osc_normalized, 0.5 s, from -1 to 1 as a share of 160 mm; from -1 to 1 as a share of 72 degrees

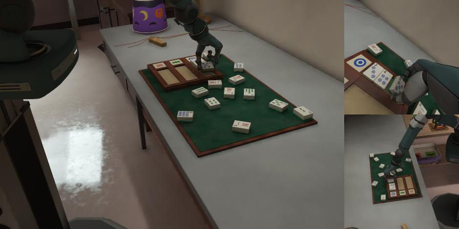R 535 348 923, -15 7 -99, 92 38 -11, 26, tips 15 18 124, 16 74 125, 6 45 63. Base. Camera 489 -762 1412, -7 84 -53, 100 5 -6

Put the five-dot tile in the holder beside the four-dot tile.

[-0.018, 0.004, -0.014, 0.049, -0.063, -0.001, 0.78, 0.000, 0.000, 0.000, 0.000, 0.000, 0.000, 0.000, 0.000, 0.000, 0.000, 0.000, 0.000]
